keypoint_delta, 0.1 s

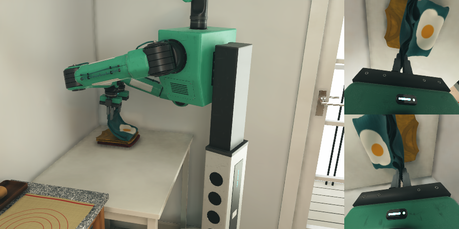R -301 640 1934, -8 100 1, -98 -8 18, 7. L -325 640 1804, -8 100 1, 98 8 -18, 7. Base. Camera 1586, 1 32 95, 100 -3 0

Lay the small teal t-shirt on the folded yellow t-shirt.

R493504501501499500510501498 L494505502501499499510501497 B500500500
